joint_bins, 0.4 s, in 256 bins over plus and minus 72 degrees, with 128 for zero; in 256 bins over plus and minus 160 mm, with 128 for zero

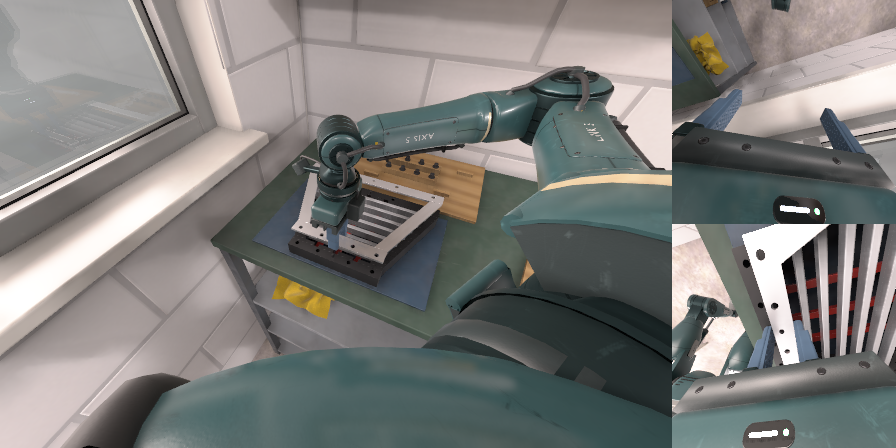R joints 91 63 -99 124 -94 82 32, 370 -243 70, 0 1 -100, 49 -87 -1, 28. L joints 134 48 -108 105 122 -98 55, 398 213 311, 0 0 -100, 0 100 0, 110. Torso joints 395. Base. Head -35 47. Camera 95 -46 472, 56 -39 -73, -57 -82 0

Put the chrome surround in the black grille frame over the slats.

127 125 128 132 125 129 135 0 128 128 128 128 128 128 128 255 128 128 128 128 128 128
